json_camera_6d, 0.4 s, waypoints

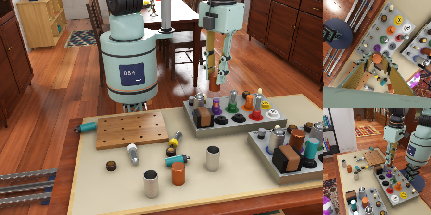R 190 -115 969, 2 86 50, 61 39 -69, 38. Base. Camera 617, -3 -86 -52
{"arm": {"position": [0.190, -0.115, 0.969], "rotation": [0.793, -0.323, 0.517, 0.609, 0.388, -0.692], "gripper": 0.038}, "base": [0.000, 0.000, 0.000]}

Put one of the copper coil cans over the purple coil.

{"arm": {"position": [0.202, -0.084, 0.995], "rotation": [0.782, -0.347, 0.519, 0.623, 0.387, -0.680], "gripper": 0.029}, "base": [0.000, 0.000, 0.000]}
